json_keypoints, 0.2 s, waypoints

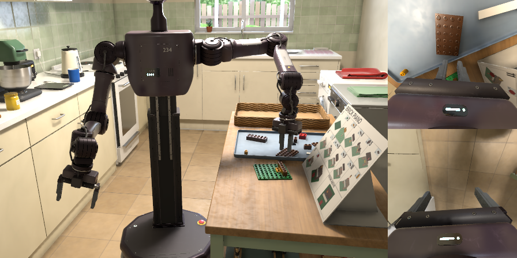R 528 -302 -16, -1 -27 -96, 8 96 -27, 110. L 297 514 56, 0 1 -100, 69 73 0, 23. Base. Camera 1653 50 623, -94 6 -33, 6 100 -2
{"right": {"points": [529.6, -269.9, 99.7, 523.0, -364.4, 1.4, 532.9, -239.5, -33.3]}, "left": {"points": [296.9, 513.1, 175.9, 311.7, 529.6, 56.0, 281.8, 498.1, 55.9]}, "base": [0.0, 0.0, 0.000]}

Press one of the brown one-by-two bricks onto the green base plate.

{"right": {"points": [529.8, -270.0, 99.6, 523.3, -364.3, 1.2, 533.2, -239.4, -33.4]}, "left": {"points": [258.6, 546.0, 176.0, 277.7, 556.9, 56.0, 239.5, 536.2, 55.9]}, "base": [0.0, 0.1, 0.000]}
